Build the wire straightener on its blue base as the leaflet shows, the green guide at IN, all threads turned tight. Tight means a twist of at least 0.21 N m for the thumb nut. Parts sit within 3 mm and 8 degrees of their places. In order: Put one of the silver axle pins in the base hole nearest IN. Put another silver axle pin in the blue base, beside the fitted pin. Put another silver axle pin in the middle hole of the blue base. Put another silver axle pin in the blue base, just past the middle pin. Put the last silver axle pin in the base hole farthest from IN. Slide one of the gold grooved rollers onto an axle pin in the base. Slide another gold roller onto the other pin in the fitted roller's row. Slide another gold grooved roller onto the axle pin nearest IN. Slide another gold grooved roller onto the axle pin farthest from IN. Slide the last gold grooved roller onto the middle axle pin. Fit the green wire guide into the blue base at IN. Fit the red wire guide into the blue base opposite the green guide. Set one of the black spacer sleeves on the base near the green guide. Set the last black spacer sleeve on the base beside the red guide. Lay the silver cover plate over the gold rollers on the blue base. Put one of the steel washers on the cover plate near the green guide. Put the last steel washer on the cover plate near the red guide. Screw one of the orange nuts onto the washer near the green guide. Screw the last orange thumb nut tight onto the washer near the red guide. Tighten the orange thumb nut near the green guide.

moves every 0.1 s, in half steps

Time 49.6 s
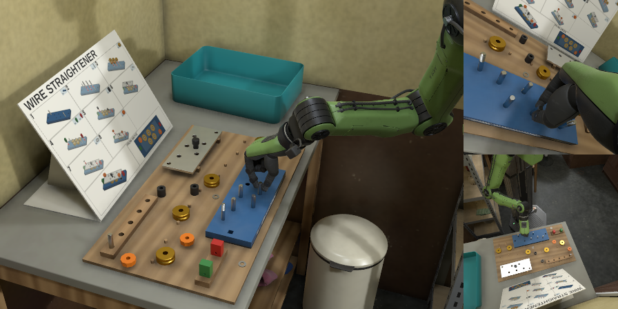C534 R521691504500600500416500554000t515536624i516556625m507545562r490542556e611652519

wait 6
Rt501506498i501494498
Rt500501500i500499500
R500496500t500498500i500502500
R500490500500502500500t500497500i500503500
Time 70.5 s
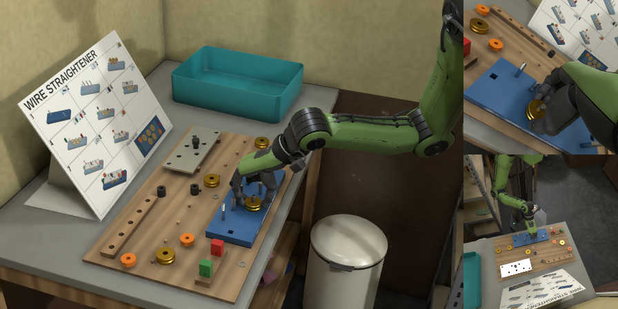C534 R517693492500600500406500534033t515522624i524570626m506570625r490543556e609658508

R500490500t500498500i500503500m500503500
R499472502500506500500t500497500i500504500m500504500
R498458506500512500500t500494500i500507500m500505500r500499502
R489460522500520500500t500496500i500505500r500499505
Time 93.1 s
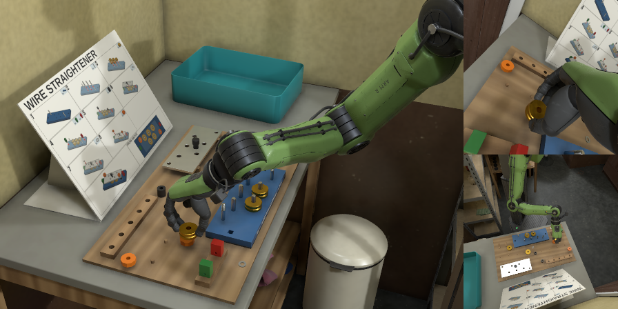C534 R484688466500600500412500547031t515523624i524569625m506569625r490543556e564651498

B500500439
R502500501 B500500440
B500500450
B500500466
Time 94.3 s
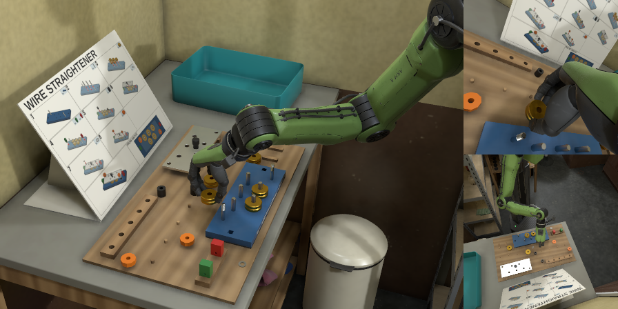C534 R494687490500600500422500563031t515523624i524569625m506569625r490543556e578651510

R553476495
R552482494500502500500
R545492494500500500500
R534498494501496498500
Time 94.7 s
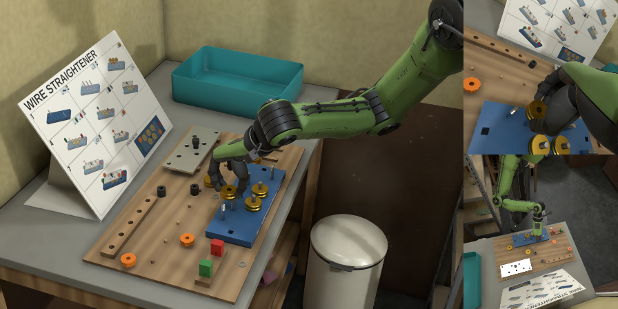C534 R504684489500600500423500564031t515523624i524569625m506569625r490543556e584650515

R521502495
hold
hold
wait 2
R500502500
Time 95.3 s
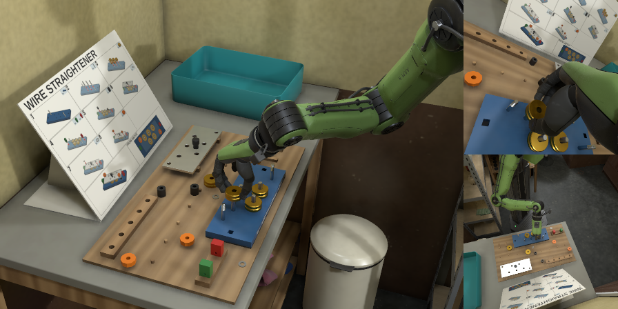C534 R506684489500600500422500563031t515523624i524569625m506569625r490543556e586649516

R500504500499498502500
R501504498
R501502498500498500500
R501502498
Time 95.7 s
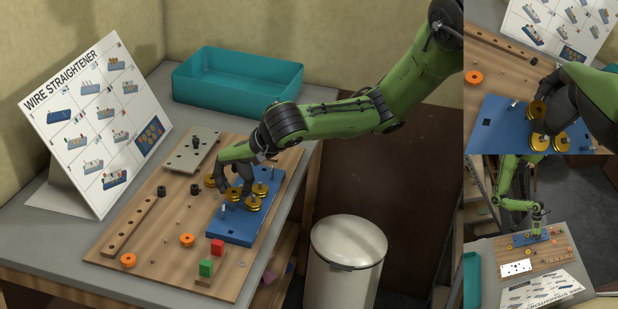C534 R506685489500600500421500562031t515523624i524569625m506569625r490543556e586649516

R500504500500498500500
R500504500
R500504500500498500500
hold
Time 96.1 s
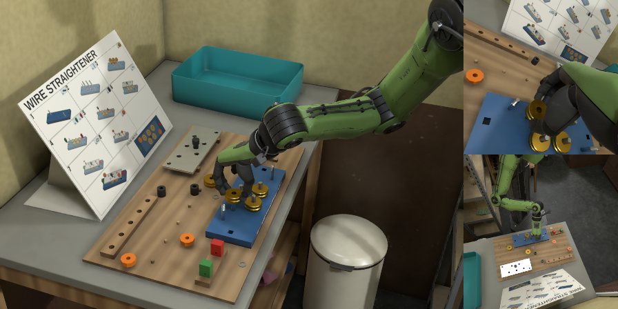C534 R506686489500600500421500561031t515523624i524569625m506569625r490543556e587649516

R501504498500498500500
R501504498500498500500
R502506501500496500500
R500508500500496500500
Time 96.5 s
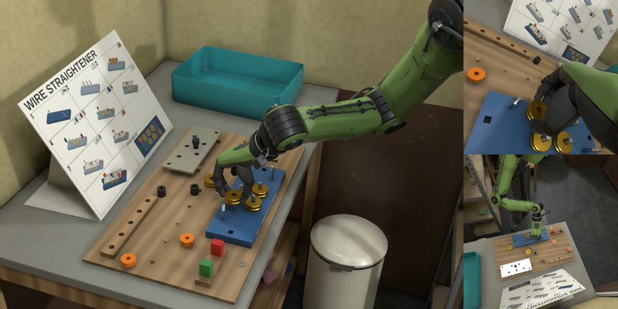C534 R506687489500600500419500559031t515523624i524569625m506569625r490543556e587649516

R500510500500496500500
R501508498500496500500
R501508498500496500500
R501510498500496500500
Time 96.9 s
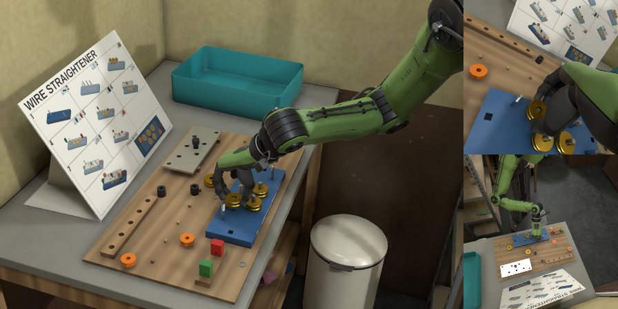C534 R506689489500600500418500557031t515523624i524569625m506569625r490543556e588649516

R500510500500496500500
R500510500500496500500t500513497i499494499
R501508498500494500500
R501508498
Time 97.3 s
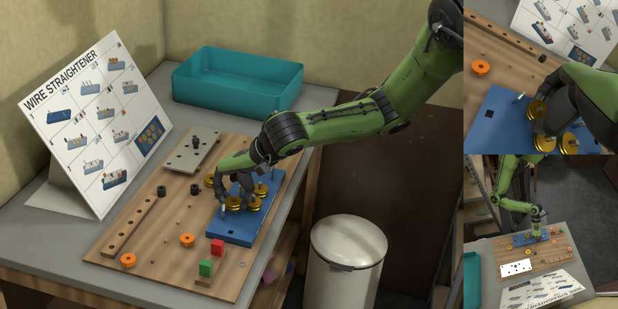C534 R506691489500600500416500554031t515523624i524569625m506569625r490543556e590650516

R500508500500496500500
R500510500500496500500
R501508498
R501502498499498502500
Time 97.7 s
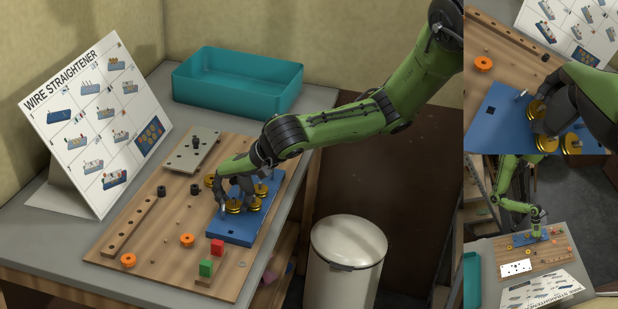C534 R506693489500600500415500552031t515523624i524569625m506569625r490543556e590650516

hold
R500500500500500500500
hold
Rt501510498i499495499m500495499
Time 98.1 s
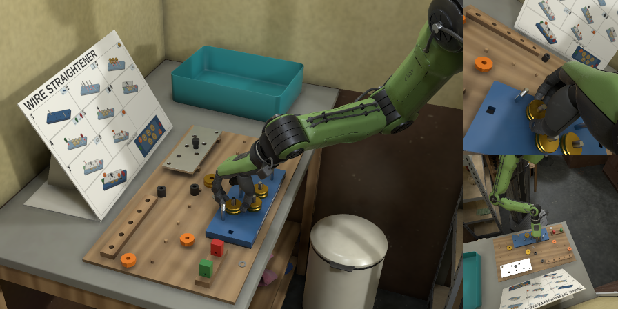C534 R506693489500600500414500552031t515523624i524569625m506569625r490543556e591650517

Rt500504500i500498500m500498500
R501498498t500499500i500501500m500501500
R501496498t500498500i500502500m500502500
R501492498t500497500i500503500m500503500
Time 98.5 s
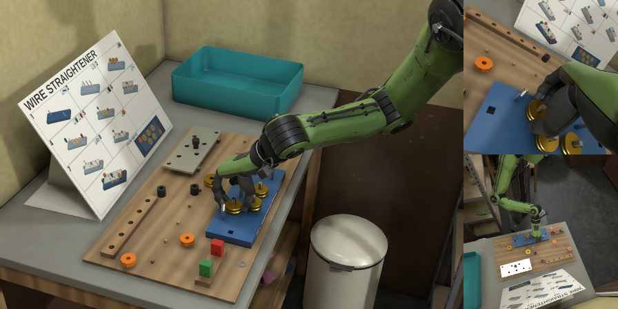C534 R506693489500600500414500552034t514521624i524570626m506570625r490543556e590650517

R498476495500506500500t500496500i500504500m500504500
R495460491500512500500i500506500m500505500r500499504
R484450474500504500500m500504500r500499505
R472448457500492500500r500499506
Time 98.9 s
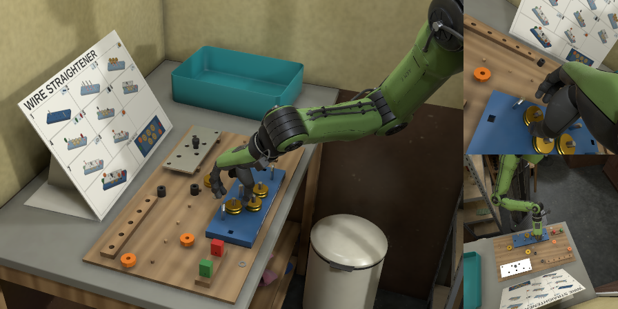C534 R505686487500600500417500555043t514517624i524576626m507576625r490542559e587650515

R462448442500480500500r500499505
R458452436501474498500r500499505
R462456438501472498500
R466462444500476500500
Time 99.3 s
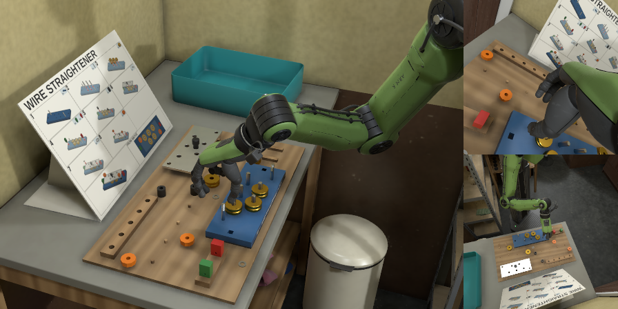C534 R497676474500600500409500541045t514517624i524577626m507576625r490541565e577655503

R480476464499484502500
hold
R499500497
hold
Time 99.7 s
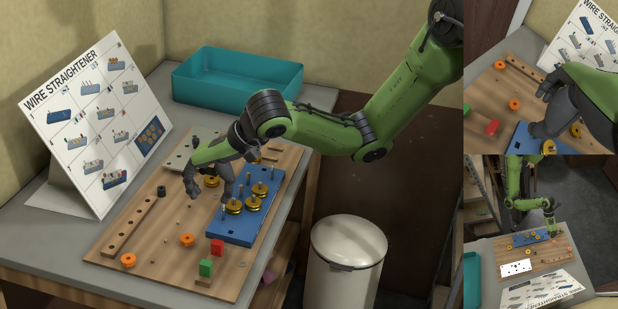C534 R494673470500600500406500534045t514517624i524577626m507576625r490541566e574656498

hold
B500500495
B500500484
B500500471
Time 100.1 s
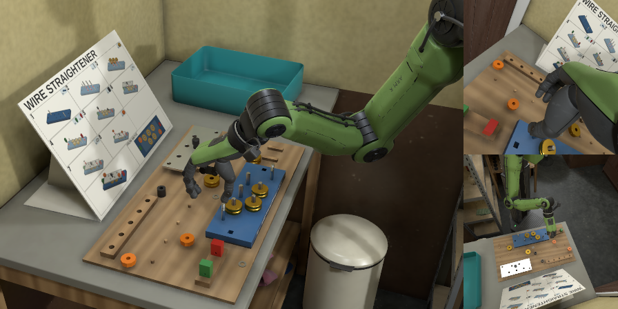C534 R494673472500600500407500536045t514517624i524577626m507576625r490541566e575656499

R501500503 B500500459
B500500448
R502500501 B500500439
R502500501500502500500 B500500431
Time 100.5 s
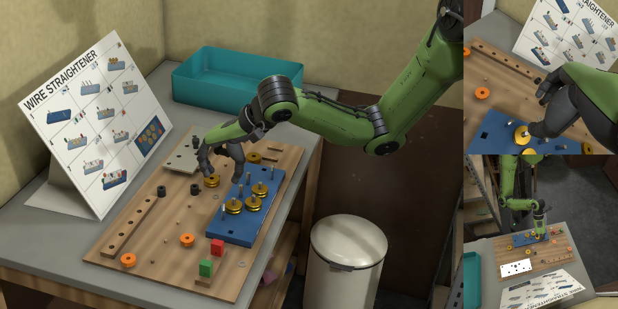C534 R501673491500600500413500549045t514517624i524577626m507576625r490541566e585656506

B500500425
B500500421
B500500419
B500500419
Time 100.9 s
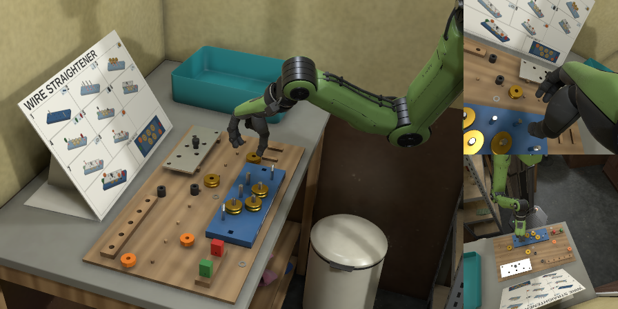C534 R517673518500600500426500567045t514517624i524577626m507576625r490541566e602656514

B500500421
R502498501 B500500425
B500500430
R500500500 B500500438
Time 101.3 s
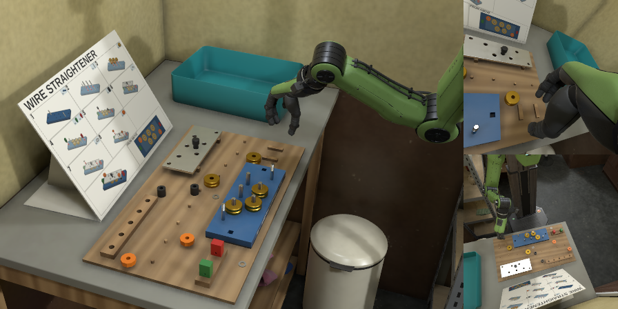C534 R538673540500600500443500582045t514517624i524577626m507576625r490541566e620656519

B500500448
B500500459
R498498499 B500500470
B500500482
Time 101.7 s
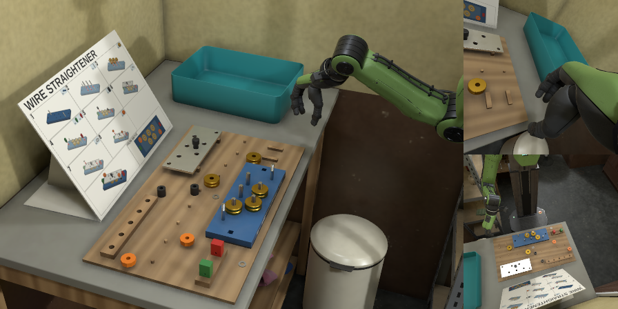C534 R552673551499600500453500589045t514517624i524577626m507576625r490541566e630656519

R498500499
R499500497500498500500
hold
hold
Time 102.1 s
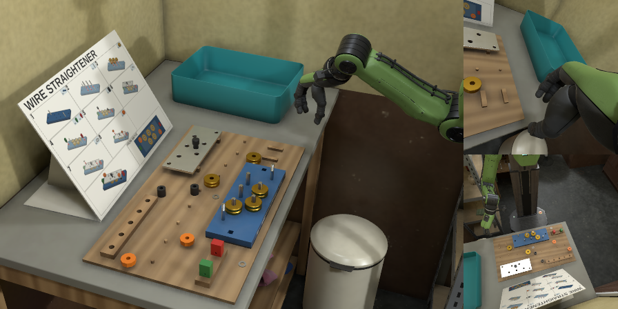C534 R553673552499600500454500589045t514517624i524577626m507576625r490541566e631656519

R500500500
hold
hold
R475516492500486500500
R450532485500474500500
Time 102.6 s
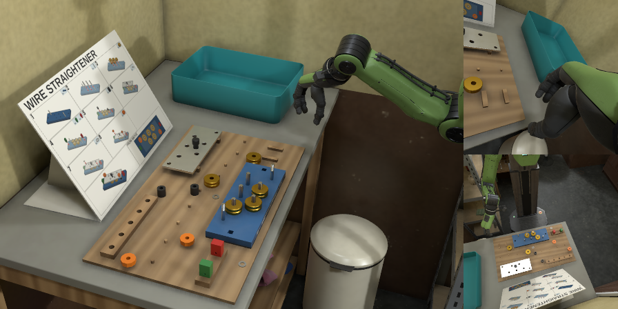C534 R551674551499600500451500587045t514517624i524577626m507576625r490541566e630656518

R433542480500468500500
R426546480500466500500
R421550478500466500500
R419550477500468500500
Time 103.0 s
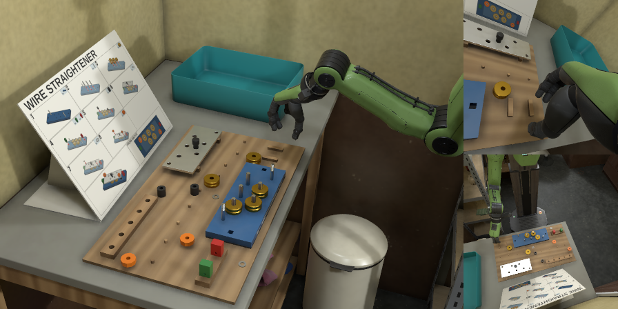C534 R536683547500600500432500573045t514517624i524577626m507576625r490541566e620659510

R425548477499474502500
R433544480501478503500
R445536483501482503500
R458528488500486500500
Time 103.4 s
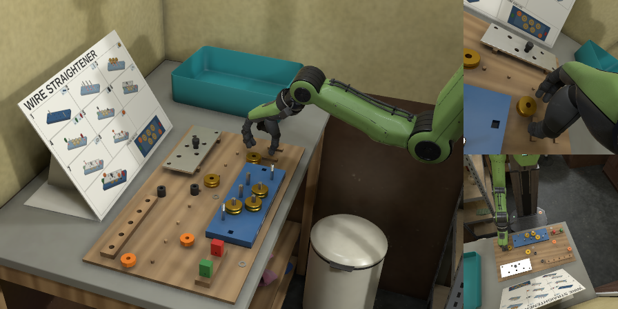C534 R522692543500600500421500561045t514517624i524577626m507576625r490541566e610659504

R478516491
hold
R501500498501500503500
R500500500
